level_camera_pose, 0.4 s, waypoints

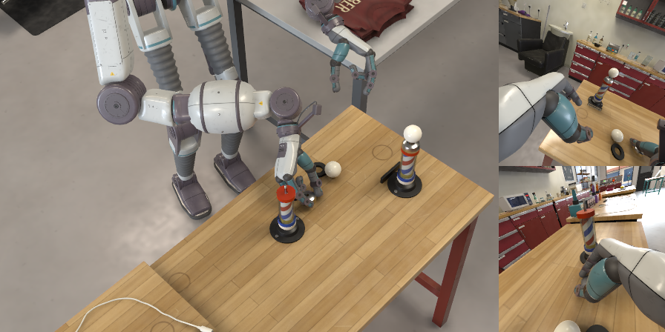R 68 1541 1173, 53 74 -41, -61 -1 -79, 9, tips 21 37 153, 23 79 155, 9 54 93. L 189 1412 1439, -15 64 -75, -98 0 20, 39, tips 22 -17 154, 21 -98 155, 9 -54 93. Base. Camera 1565, -5 77 64, 100 6 0
R517885543553574459439499421009t500500500i500500500m500500500 L547853610485564425402500520039t500500500i500500500m500500500 B500500500

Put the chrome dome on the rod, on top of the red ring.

R490885558563575480470500405009i499500500 Lt500501500m500499500
